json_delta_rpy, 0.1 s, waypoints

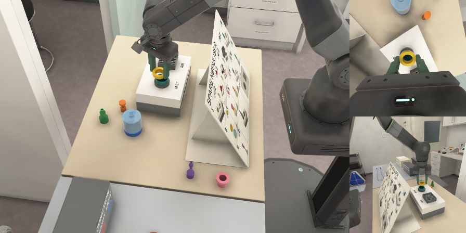R 576 -105 948, 1 0 -100, 82 -57 0, 44. Base. Camera 512 755 1737, 1 -65 -76, -100 -3 1

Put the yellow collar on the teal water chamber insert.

{"arm": {"position": {"x": -6.7, "y": -5.3, "z": -8.8}, "rotation": {"roll": -0.1, "pitch": 0.4, "yaw": 0.9}, "grip": 0.38}, "base": {"forward": -0.4, "left": 0.0, "turn_left": 0.0}}
